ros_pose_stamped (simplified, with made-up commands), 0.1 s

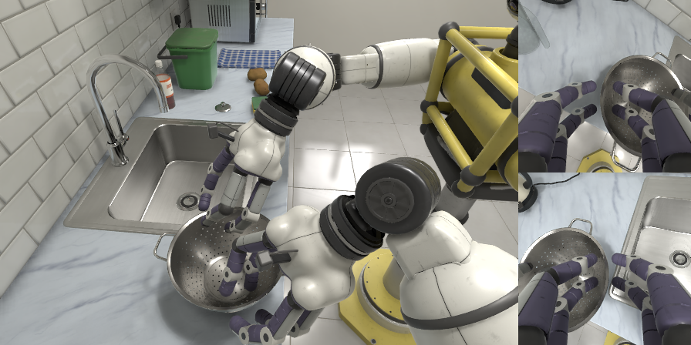R 765 340 287, 46 32 -83, 32 -93 -17, 30, tips 29 -27 234, 29 28 235, -29 29 234, -29 -28 235. L 679 539 288, 56 6 -82, 43 -88 22, 34, tips 29 30 234, 29 -30 235, -29 -30 235, -29 30 234. Camera 642 794 841, 5 -73 -68, -100 -8 1
right_pose: {position: {x: 0.7652, y: 0.3398, z: 0.2867}, orientation: {x: -0.947, y: -0.135, z: -0.263, w: 0.129}}
right_gripper: {position: 0.0296}
right_thumb: {thumb_x: 0.0295, thumb_y: -0.0274, thumb_z: 0.2344}
right_index: {index_x: 0.0295, index_y: 0.0278, index_z: 0.2347}
right_middle: {middle_x: -0.0295, middle_y: 0.0290, middle_z: 0.2343}
right_ring: {ring_x: -0.0295, ring_y: -0.0279, ring_z: 0.2347}
left_pose: {position: {x: 0.6790, y: 0.5393, z: 0.2882}, orientation: {x: 0.923, y: 0.245, z: 0.294, w: 0.044}}
left_gripper: {position: 0.0341}
left_thumb: {thumb_x: 0.0295, thumb_y: 0.0296, thumb_z: 0.2345}
left_index: {index_x: 0.0295, index_y: -0.0300, index_z: 0.2347}
left_middle: {middle_x: -0.0295, middle_y: -0.0301, middle_z: 0.2347}
left_ring: {ring_x: -0.0295, ring_y: 0.0301, ring_z: 0.2344}

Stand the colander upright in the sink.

right_pose: {position: {x: 0.7664, y: 0.3433, z: 0.2727}, orientation: {x: -0.946, y: -0.136, z: -0.263, w: 0.132}}
right_gripper: {position: 0.0078}
right_thumb: {thumb_x: 0.0295, thumb_y: -0.0204, thumb_z: 0.2318}
right_index: {index_x: 0.0295, index_y: 0.0162, index_z: 0.2310}
right_middle: {middle_x: -0.0295, middle_y: 0.0183, middle_z: 0.2312}
right_ring: {ring_x: -0.0295, ring_y: -0.0173, ring_z: 0.2310}
left_pose: {position: {x: 0.6827, y: 0.5382, z: 0.2736}, orientation: {x: 0.922, y: 0.244, z: 0.297, w: 0.045}}
left_gripper: {position: 0.0223}
left_thumb: {thumb_x: 0.0295, thumb_y: 0.0248, thumb_z: 0.2347}
left_index: {index_x: 0.0295, index_y: -0.0243, index_z: 0.2348}
left_middle: {middle_x: -0.0295, middle_y: -0.0244, middle_z: 0.2348}
left_ring: {ring_x: -0.0295, ring_y: 0.0252, ring_z: 0.2347}
